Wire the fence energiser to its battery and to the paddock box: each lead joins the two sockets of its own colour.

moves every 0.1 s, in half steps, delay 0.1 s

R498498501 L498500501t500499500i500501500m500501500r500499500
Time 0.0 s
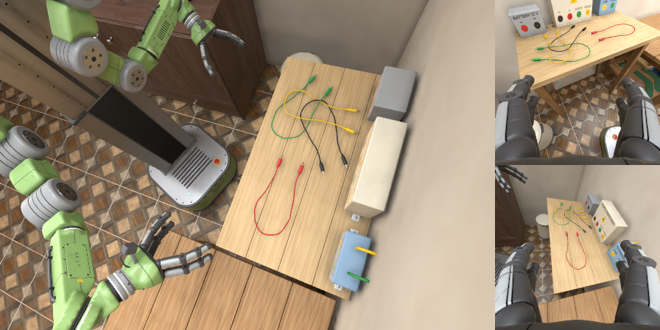C570 R429663259559554561580472448126t518426647i518574647m482574647r482426647e345649279 L437712417559554440426506433126t518574647i518426647m482426647r482574647e364677387

R494494499501508502500t500506500i500494500m500494500r500506500 L511494498t500494500i500506500m500506500r500494500
R490490492503518505500t500512500i500489500m500489500r500511500 L530488492t500488500i500512500m500512500r500488500
R484486487506532508500t500511500i500489500m500489500r500511500 L553480489t500488500i500512500m500512500r500488500
R481482482508544509500t500509499i500489499m500489499r500511499 L571474484t500491500i500511500m500511500r500489500
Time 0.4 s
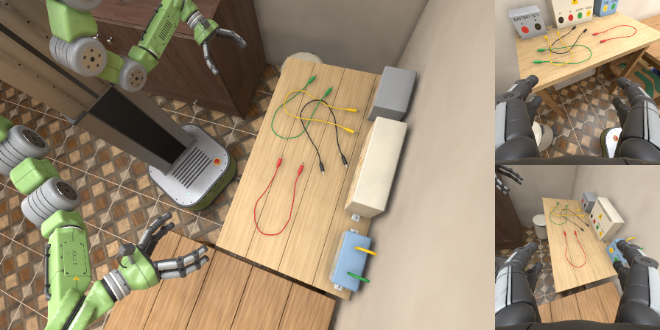C570 R428662257563554556576475440115t518435647i518565647m482565647r482435647e344650280 L441711415558555440426506433115t518565647i518435647m482435647r482565647e363677388

R478480478509552511500t500506500i500489500m500489500r500511500 L584468478499500498500t500494500i500511500m500511500r500489500
R478476478512556511500t500505500i500489500m500489500r500511500 L590466473496502498500t500495500i500511500m500511500r500489500
R477476477514558510500t500505500i500488500m500488500r500512500 L591464468t500495500i500511500m500511500r500489500
R478478474516558509500t500507500i500489500m500489500r500511500 L590464459496502498500t500494500i500511500m500511500r500489500
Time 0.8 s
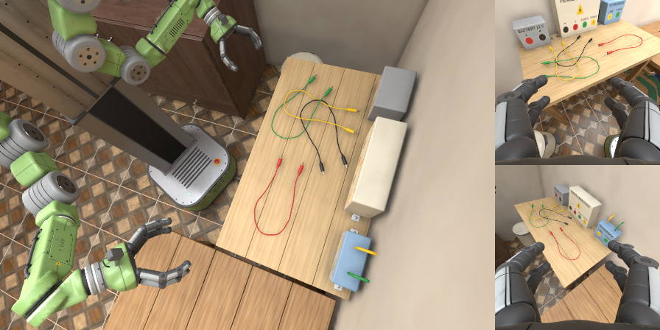C570 R424658253574556537553484417096t518442647i518554647m482554647r482446647e337656286 L457706410558554439425505434095t518557647i518446647m482446647r482554647e366679396

R479480476516552506500t500508500i500489500m500489500r500511500 L583464447496502498500t500492500i500511500m500511500r500489500
R481484479514544503500t500508500i500488500m500488500r500512500 L576464437496502498500t500492500i500511500m500511500r500489500
R483486482509536503500t500509500i500488500m500488500r500512500 L566464429496500498500t500491500i500512500m500512500r500488500
R486488486507526503500t500509500i500488500m500488500r500512500 L556466422496500498500t500491500i500512500m500512500r500488500
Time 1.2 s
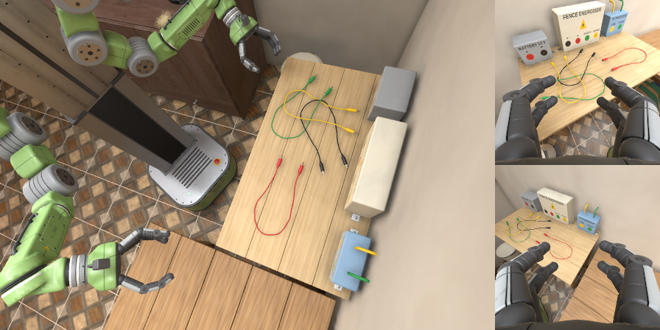C570 R420654246581557511515497401071t518452647i518539647m482539647r482461647e332659292 L477698398557552436424504436071t518548647i518460647m482460647r482540647e373679403

R490492492504516499500t500509500i500488500m500488500r500512500 L543468413496502498500t500491500i500512500m500512500r500488500
R493496497t500510500i500493500m500493500r500506500 L533472406496502498500t500490500i500507500m500507500r500493500
Rt500512500i500494500m500494500r500506500 L523474401496502498500t500488500i500506500m500506500r500494500
Rt500512500i500496500m500496500r500504500 L513476400496502498500t500488500i500504500m500504500r500496500
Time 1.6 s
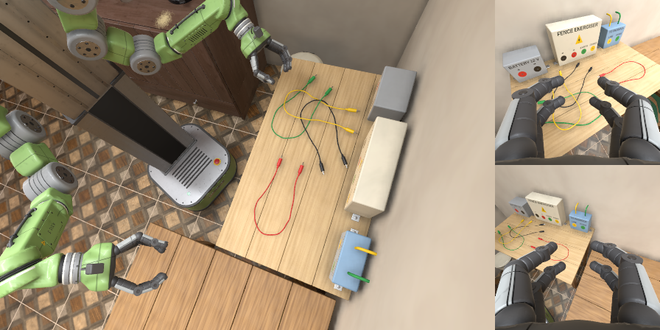C570 R419652244582557504505500400047t518464647i518527647m482527647r482472647e330660294 L486692378556550434423503436048t518536647i518472647m482472647r482528647e377678403

Rt500501499i500497499m500497499r500504499 L503478397496502498500t500496499i500507498m500507498r500493498
Rt500510497i500482495m500482495r500518495 L494480398494502499500t500485496i500524492m500524492r500476492
Rt500503500i500499500m500499500r500501500 L486484396496504501500t500498500i500502500m500502500r500498500
Rt500507499i500492498m500492498r500508498 L478486399496504501500t500489497i500511496m500512496r500489496
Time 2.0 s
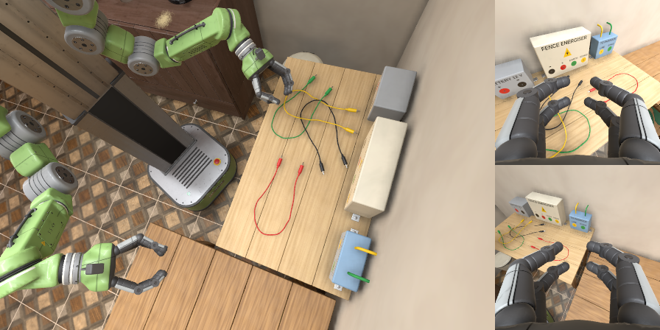C570 R419652244582557504505500400028t518474645i518518645m482518645r482482645e330660294 L486687357555548432422502438021t518522645i518486643m482486643r482514643e377678402

Rt500515496i500484494m500484494r500516494 L472488401496502498500t500503502i500488504m500488504r500512504
Rt500500501i500506501m500506501r500494501 L469488400496502498500
L469488407i500490503e499504496
Rt500492503 L474490421497502499500m500495501e504504495
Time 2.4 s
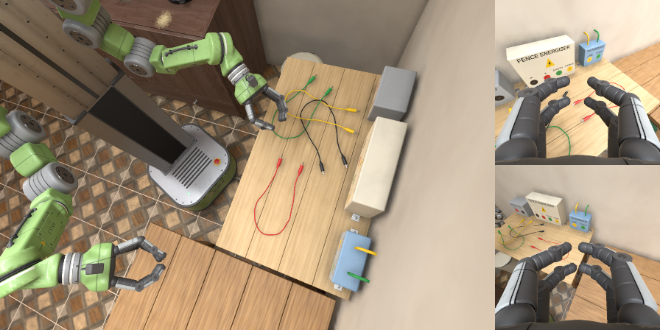C570 R419652244582557504505500400015t518482645i518513644m482513644r482487644e330660294 L481685335555546430421501439028t518523646i518479646m482479646r482521646e376678401

L479494440497502499500e506502494
L486494457e506500494
L491496475e505500497
L493496490e502500499
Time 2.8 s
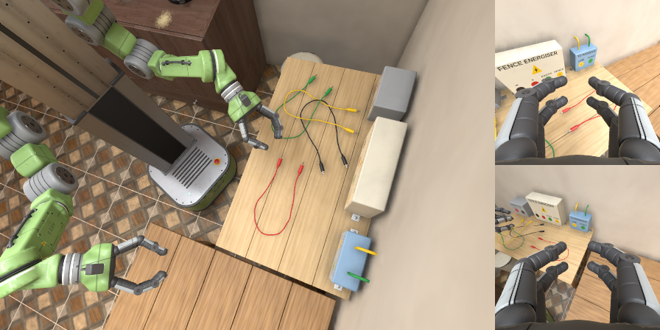C570 R419652244582557504505500400031t518476647i518524646m482524646r482476646e331660294 L478684324554545429421500439031t518524647i518477647m482476647r482523647e377678400

Le500500500
hold
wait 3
R497498502 L499498503
L498498504
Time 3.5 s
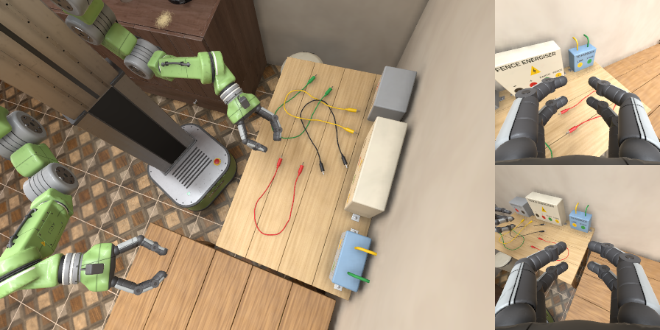C570 R419652244582557504505500400031t518476647i518524646m482524646r482476646e330660294 L477684322554545429420500440031t518524647i518477647m482476647r482523647e377678400

hold
hold
hold
B503500503
R499498503 B510500511
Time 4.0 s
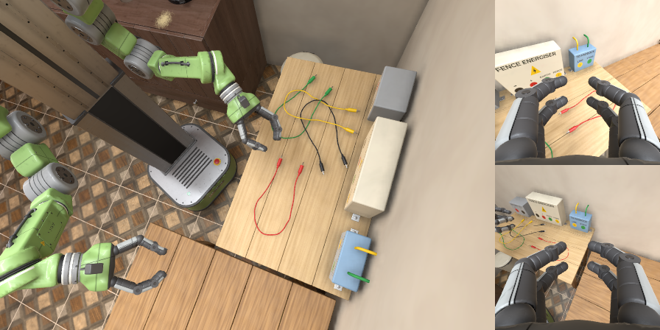C570 R418652244582557504505500400031t518476647i518524646m482524646r482476646e330660294 L477684322554545429420500440031t518524647i518476647m482476647r482523647e377678400

B521501521
R506502498501500502500 B531502532
B540502541
B546502547
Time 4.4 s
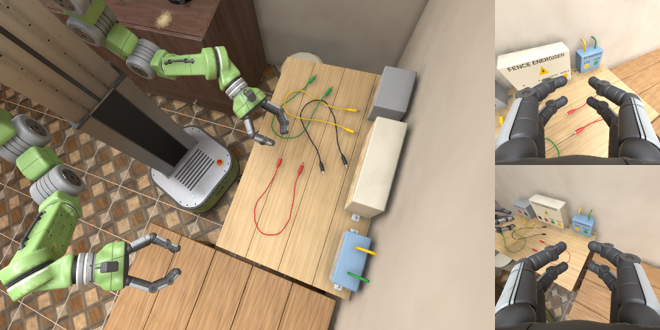C570 R427651246582557507509499400031t518476647i518524646m482524646r482476646e341660289 L482683326557545431423501436031t518524647i518477647m482476647r482523647e382678398

B551503551
B552504553
B552504554
B549503551
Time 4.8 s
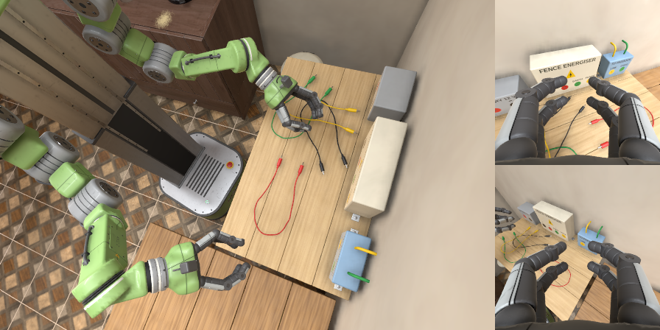C570 R467653249579558521525500403031t518476647i518524646m482524646r482476646e371660280 L509684337567546442434500425031t518524647i518476647m482476647r482523647e395678393

B544503546
B537502538
B529501530
B519501519
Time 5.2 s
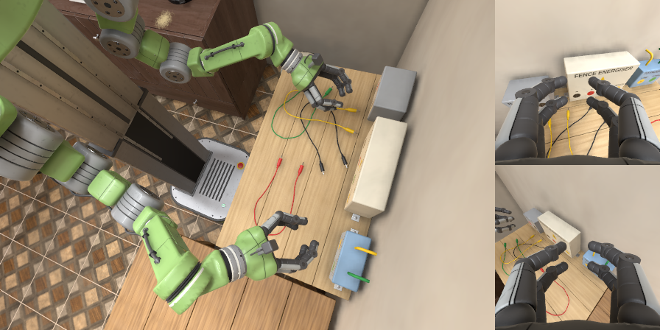C570 R496653258576558530537500407031t518476647i518524646m482524646r482476646e399660276 L526684350574545450444500417031t518524647i518476647m482476647r482523647e407678392

B508501509
hold
hold
hold
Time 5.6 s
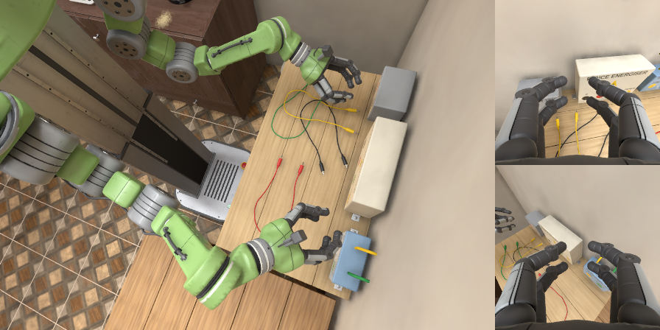C570 R507653262574558534542500409031t518476647i518524646m482524646r482476646e406660276 L532684356576545454448500414031t518524647i518476647m482476647r482523647e410678392

hold
hold
hold
R498500501
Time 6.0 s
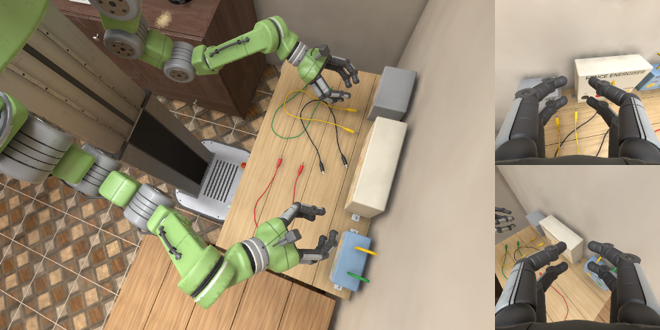C570 R506652262574558534541500409031t518476647i518524646m482524646r482476646e407660276 L532684356576545454448500414031t518524647i518476647m482476647r482523647e411678392

hold
hold
hold
R498502501 L498502501
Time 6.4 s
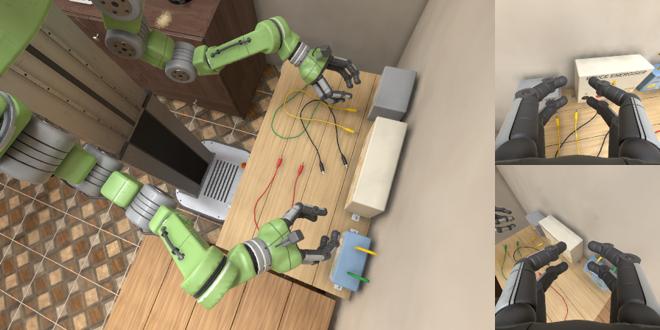C570 R506652262574557534541500409031t518476647i518524646m482524646r482476646e406660276 L532684356576545454448500414031t518524647i518476647m482476647r482523647e410678391

R500512500e502512499 L500512500e503512501
R500526500e502526499 L500526500e503528501
R500540500e502540499 L500540500e502540499
R498550501e498546501 L498550501e500544500
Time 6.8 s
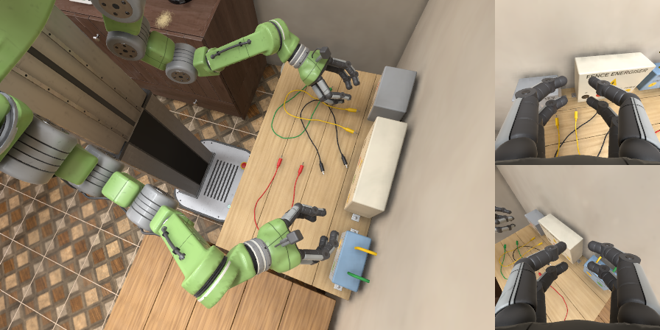C570 R506655262574558534541500409031t518476647i518524646m482524646r482476646e406663276 L532687356576545454448500414031t518524647i518476647m482476647r482523647e410681391

R497550502e498548501 L496552501e498546501
R497548502e500546500 L496548501e500546500
R497542502e502544499 L498542501e503544501
R498540501e502542499 L498538501e504542499
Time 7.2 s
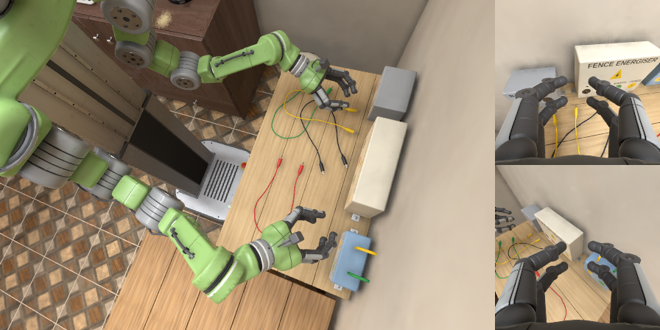C570 R506666262574557534541500409031t518476647i518524646m482524646r482476646e406673276 L532698356576545454448500414031t518524647i518476647m482476647r482523647e410691392

R498540501e502542499 L498540501e503542501
R498540501e502542499 L498542501e503544501
R497542499e502544499 L498542501e503544501
R497540499e502544499 L498540501e503544501
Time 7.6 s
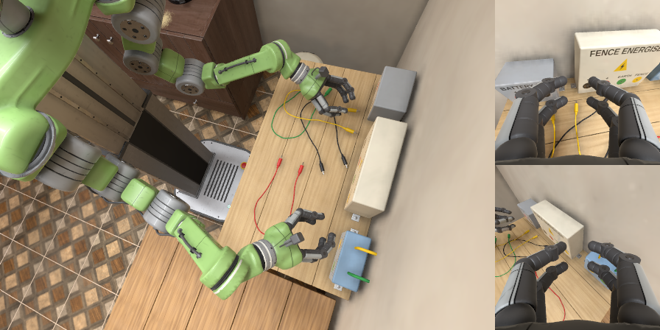C570 R506675262574558534541500409031t518476647i518524646m482524646r482476646e406682276 L532707356576545454448500414031t518524647i518476647m482476647r482523647e410700392

R497534502e503540498 L498534501e504542499
R497520502e505528497 L498520501e504532499
R498506501
hold
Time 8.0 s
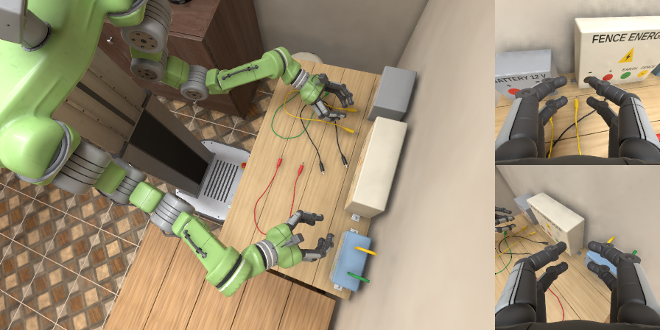C570 R506682262574558534541500409031t518476647i518524646m482524646r482476646e406690276 L532714356576545454448500415031t518524647i518476647m482476647r482523647e411708391

hold
hold
hold
L503514498
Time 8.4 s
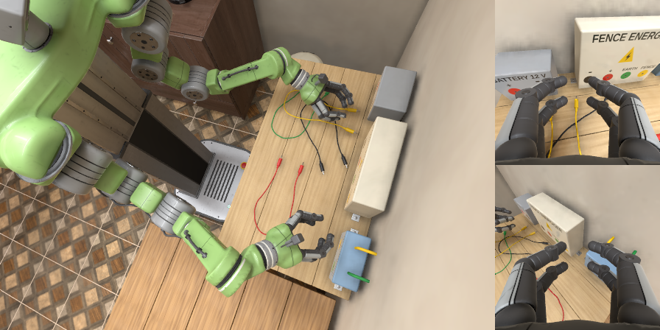C570 R506683262574557534541500409031t518476647i518524646m482524646r482476646e406690276 L532714356576545454448500414031t518524647i518476647m482476647r482523647e411708391

L507530496
L510542493501500502500
L512544492501502502500
L510538493
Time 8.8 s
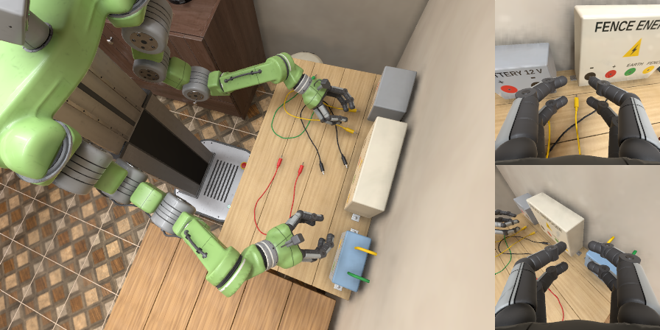C570 R506683262574558534541500409031t518476647i518524646m482524646r482476646e407690276 L534721355576546454448500415031t518524647i518476647m482476647r482523647e411709391

L505528497
L502514499
hold
hold
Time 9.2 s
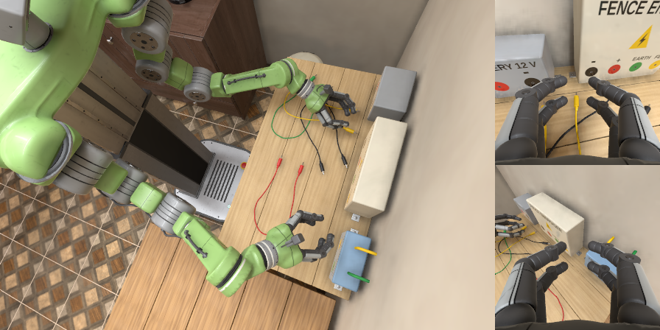C570 R506683262574558534541500409031t518476647i518524646m482524646r482476646e406690276 L535726354575546453447500415031t518524647i518476647m482476647r482523647e412710391

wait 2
L504514499t500494500i500505500m500506500r500494500
L511530495501498502500
L514546493499496503500t500494500i500505500
L516552492t500497499i500504499m500504499r500496499
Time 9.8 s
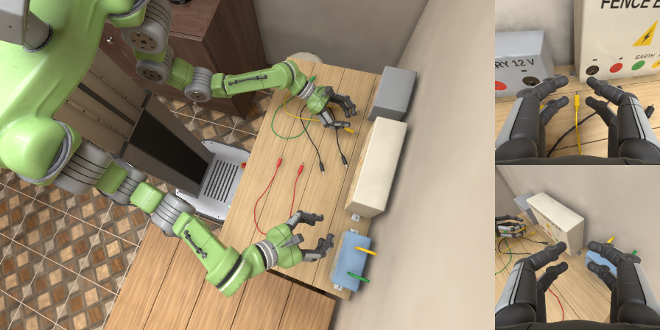C570 R506683262574557534541500409031t518476647i518524646m482524646r482476646e406690276 L536728354576546454448500415027t518521647i518478647m482478647r482521647e413711391

L511552495500498500500t500490496i500513495m500514495r500486495
L505540497t500498499i500502499m500503499r500497499
L500528500t500494498i500508497m500508497r500492497
L500516500t500505502i500495502m500494502r500506502
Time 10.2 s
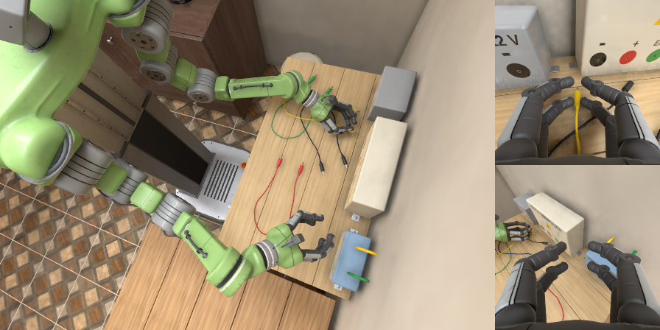C570 R506683262574558534541500409031t518476647i518524646m482524646r482476646e406690276 L539738352576547455449500414010t518513645i518487644m482488645r482512645e415712391

Li500496502m500495502r500506502
Lm500494503r500507503
L498502501r500504502
Lm500497501
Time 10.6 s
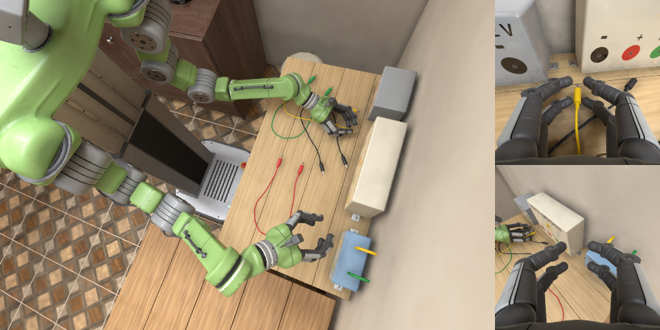C570 R506683262574557534541500409031t518476647i518524646m482524646r482476646e406690276 L540741352576547455449500414016t518516646i518484646m482485646r482516646e415712391

Lm500497501
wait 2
Lt500505500i500495500m500518492r500482492
hold
Lm500515493r500485493
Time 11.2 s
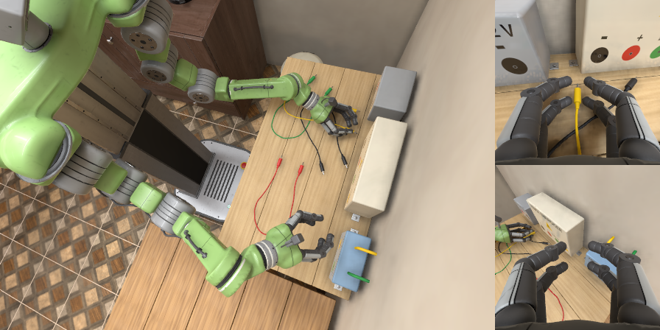C570 R506683262574557534541500409031t518476647i518524646m482524646r482476646e406690276 L540741352576547455449500414019t518517646i518483646m482486646r482515646e415712391

Lm499512495r499488495
Lm499512495r499488495
Lm499512495r498488495
Lm499512495r498488495
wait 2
L497486495
L495470489
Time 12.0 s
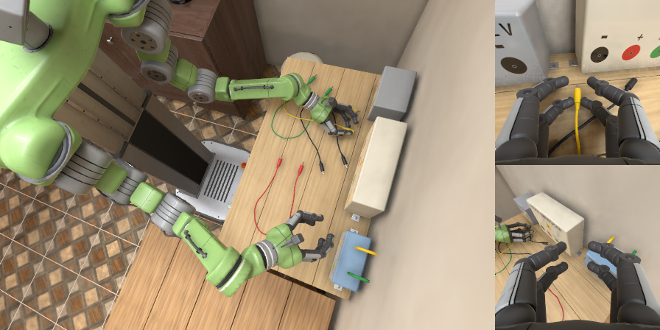C570 R506683262574557534541500409031t518476647i518524646m482524646r482476646e406690276 L540741352576547455449500414027t518521646i518479646m482488645r482512645e415712391

L489452473500498500500
L482448459500496500500
L473456441499494498500
L467468426499494498500
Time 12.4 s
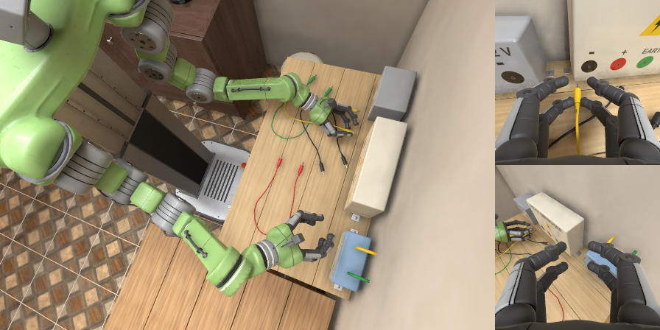C570 R506683262574558534541500409031t518476647i518524646m482524646r482476646e406690276 L538735348576547456450500413027t518521646i518479646m482488645r482512645e414711390

L462484417499494498500
L460492416499494498500
L460500416500494500500
L460500416500494500500
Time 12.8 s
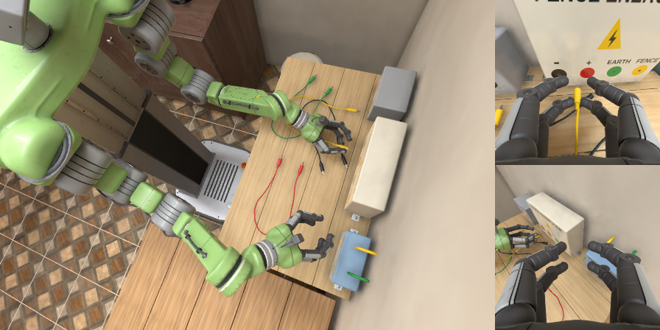C570 R506683262574558534541500409031t518476647i518524646m482524646r482476646e406690276 L530730330579546460455500411027t518521646i518479646m482488645r482512645e412710389

L459500414499494498500
L460500416497494499500
L465500415498494501500
L470502419500494500500
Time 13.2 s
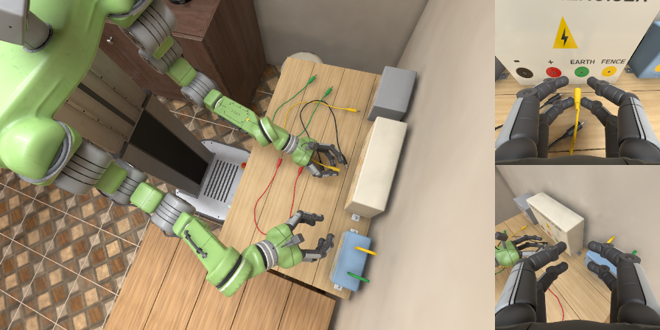C570 R506683262574558534541500409031t518476647i518524646m482524646r482476646e406690276 L522730312581546464459500409027t518521646i518479646m482488645r482512645e413710385

L484504429500496500500
L500504442
L513504462498498501500
L518502481
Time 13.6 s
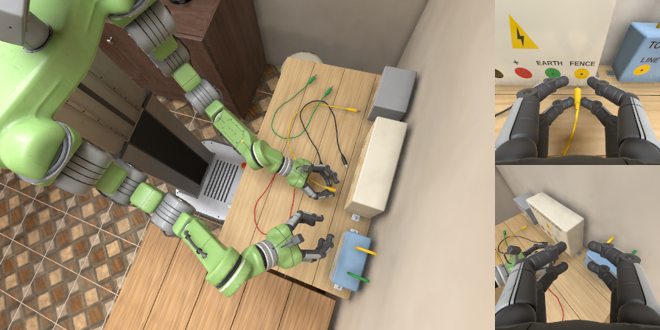C570 R506683262574558534541500409031t518476647i518524646m482524646r482476646e406690276 L519731298582546466462500407027t518522646i518479646m482488645r482512645e418709377

L511500495
hold
hold
L499498503
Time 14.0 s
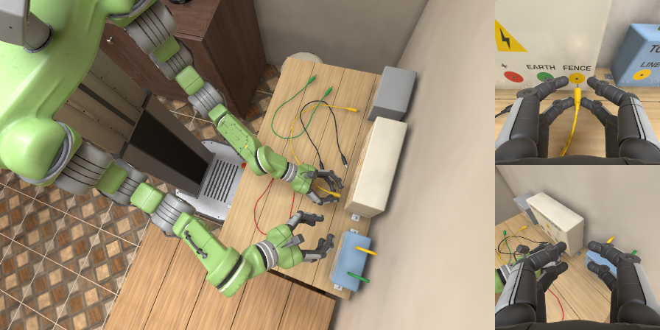C570 R506683262574557534541500409031t518476647i518524646m482524646r482476646e406690276 L522731294582546467463499407027t518522646i518479646m482488645r482512645e420708374

hold
hold
hold
L501498502
L504498499502498499500
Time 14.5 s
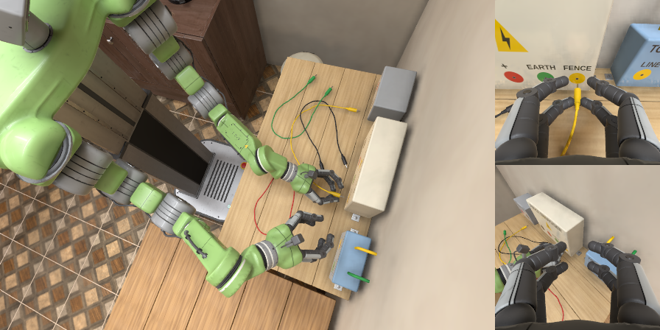C570 R506683262574557534541500409031t518476647i518524646m482524646r482476646e406690276 L522731294582546467463499407027t518522646i518479646m482488645r482512645e420708374

L506498498
L508498497501498497500
L509498499
L509498499
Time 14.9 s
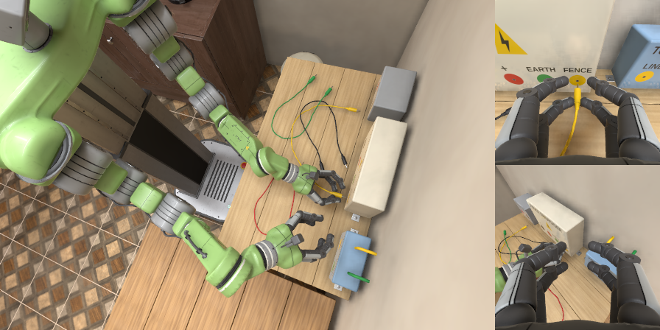C570 R506683262574557534541500409031t518476647i518524646m482524646r482476646e406690276 L523731293583546468464500407027t518522646i518479646m482488645r482512645e421708372

L509498499
L508498497
L506498498
L509498499
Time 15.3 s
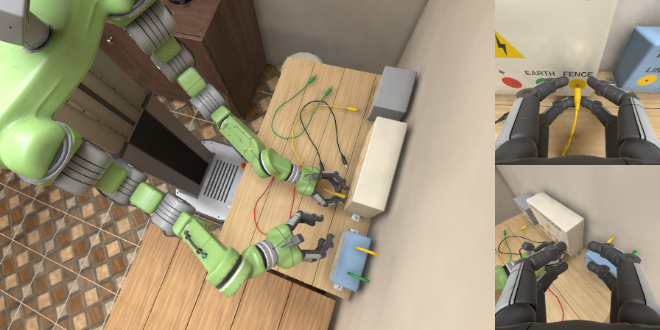C570 R506683262574557534541500409031t518476647i518524646m482524646r482476646e406690276 L525731293583545468464501407027t518522646i518479646m482488645r482512645e423708371

L511498498
L512498497
hold
L506496498
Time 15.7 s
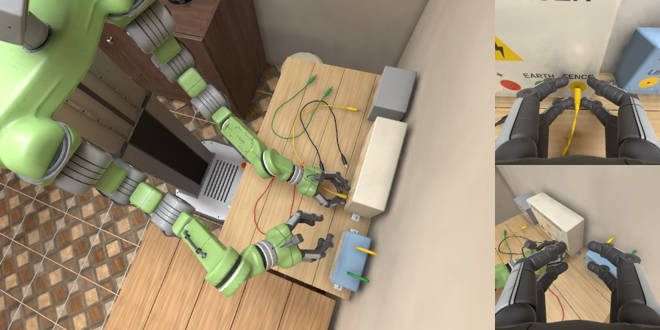C570 R506683262574557534541500409031t518476647i518524646m482524646r482476646e406690276 L527731292583546469464501407027t518522646i518479646m482488644r482512644e424707370

hold
hold
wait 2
L502498499m500506498r500494498
L498498501m500501500r500499500
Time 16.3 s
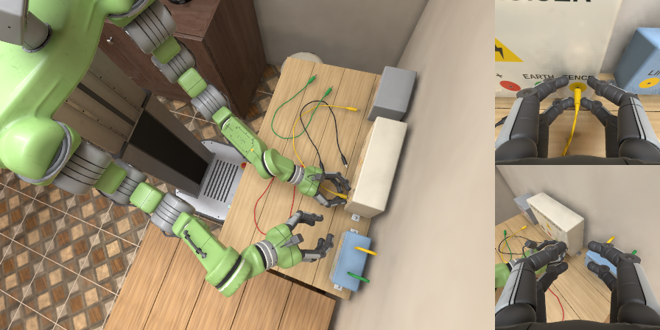C570 R506683262574557534541500409031t518476647i518524646m482524646r482476646e407690276 L527731292583546469464501407027t518522646i518479646m482489644r482512644e424707370

L497498502t500501500i500499500m500499500r500501500
L492498503500500500500t500502500i500498500m500499500r500501500
L488500503501500504500t500503500i500497500m500498500r500502500
L484500506502500506500r500502500
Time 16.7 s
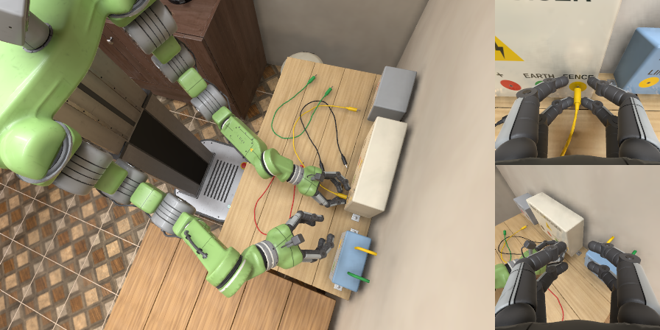C570 R506683262574558534541500409031t518476647i518524646m482524646r482476646e407690276 L526731292583546469464501407028t518522646i518478646m482486645r482514645e424707370

Lt500501500i500499500
Lt500499500m500494501r500506501
Lt500499500m500492501r500507501
L499500503r500507501
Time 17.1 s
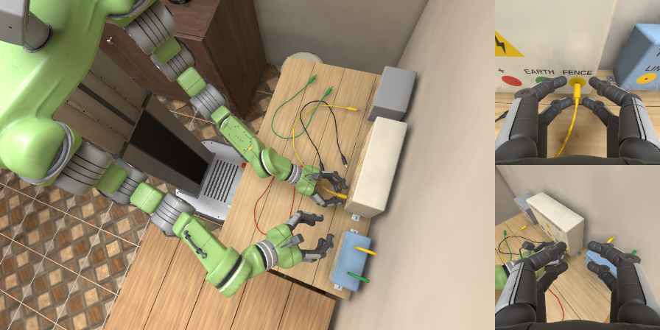C570 R506683262574557534541500409031t518476647i518524646m482524646r482476646e406690276 L524731293582548469464500407032t518524646i518476646m482485645r482516645e423707371

Lm500495501r500505501
hold
hold
Lt500498500i500503500m500513498r500487498
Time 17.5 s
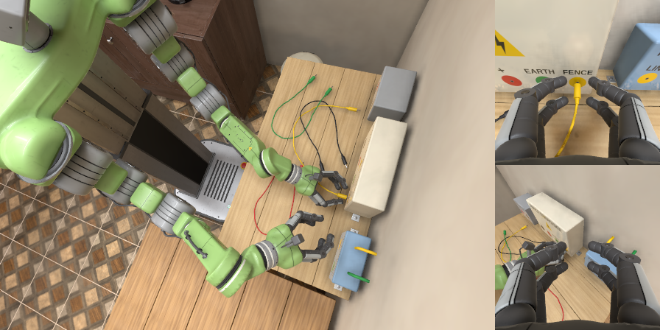C570 R506683262574557534541500409031t518476647i518524646m482524646r482476646e406690276 L525732293582548469464501407032t518523646i518476646m482477646r482523646e423707371

Lm500518493r500482493
Lm500518493r500482493
Lm500517491r500483491
Lm500517491r500483491
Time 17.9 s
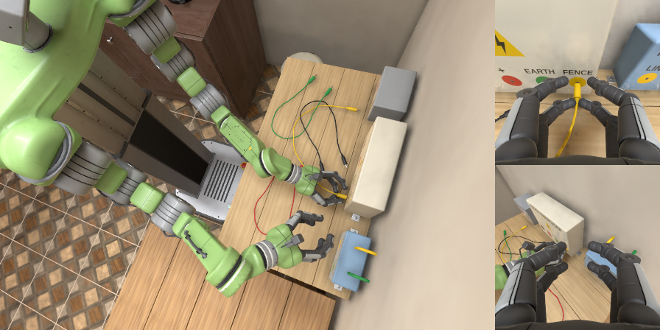C570 R506683262574557534541500409031t518476647i518524646m482524646r482476646e406690276 L524732293582548469464501407027t518522646i518479646m482491642r482509642e423707371

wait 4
L500498500
L504498499
L509496499
L512496497
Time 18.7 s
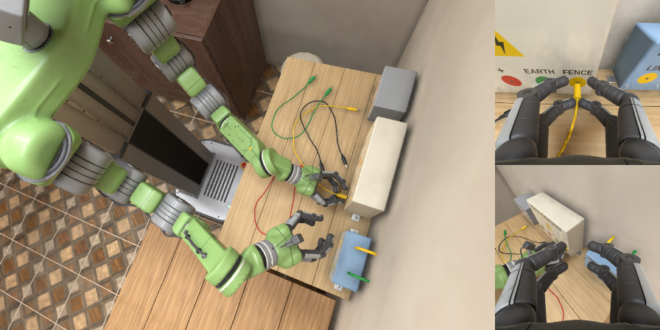C570 R506682262574557534541500409031t518476647i518524646m482524646r482476646e406690276 L525732293582549469464501407027t518522646i518479646m482491642r482509642e423707371

L516496494
L518494495
L518494495
L520494494
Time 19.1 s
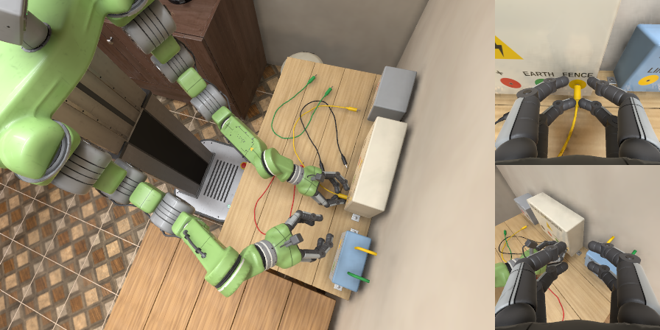C570 R506682262574557534541500409031t518476647i518524646m482524646r482476646e407690276 L526731292581549469464501407027t518522646i518479646m482491642r482509642e424706370

L522496493
L520496494
L524494493
L528494491
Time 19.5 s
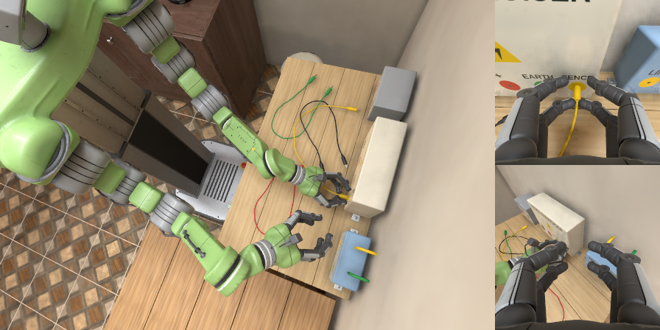C570 R505682262575557534541500409031t518476647i518524646m482524646r482476646e407690276 L527731292581550469464501407027t518522646i518479646m482490641r482509641e426706369

L532492491
L535492488t500499501i500499501
L506504498500500500500
Li500499502
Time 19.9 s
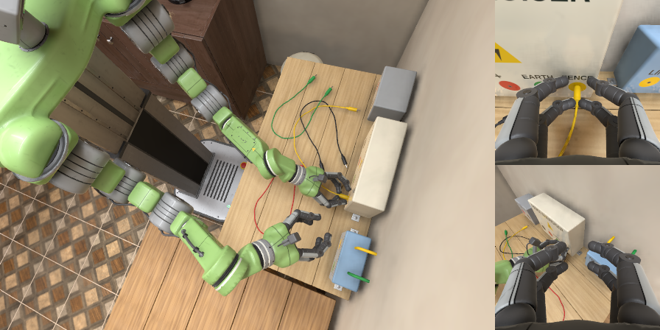C570 R505682263575557534541500409031t518476647i518524646m482524646r482476646e407690276 L527731292581550469464501407027t518521646i518479646m482490641r482509641e426705368

Li500500501
Lt500501500
hold
Li500501500
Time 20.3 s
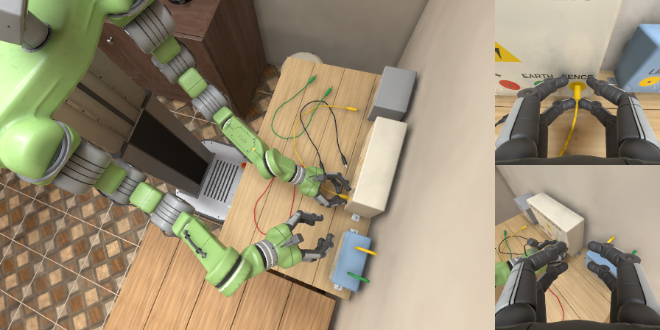C570 R506682262575557534541500409031t518476647i518524646m482524646r482476646e407690276 L527731292581550470464501407027t518521647i518478647m482490641r482509641e426706369

L506502498t500500499i500501499
L503502501
L498502501i500501498
L493502504i500500499
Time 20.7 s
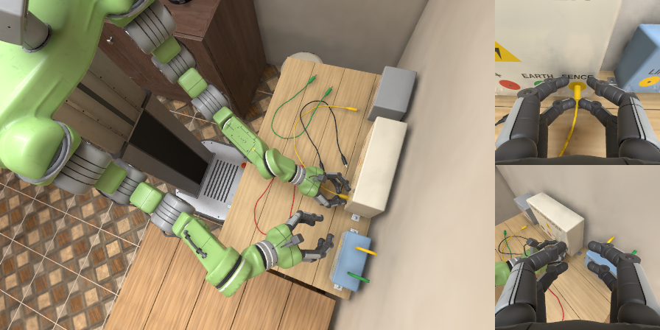C570 R506683262574557534541500409031t518476647i518524646m482524646r482476646e407690276 L527731292581550470464501407026t518521646i518479646m482490641r482509641e425706369

L492504506i500499501
L491504504
hold
hold
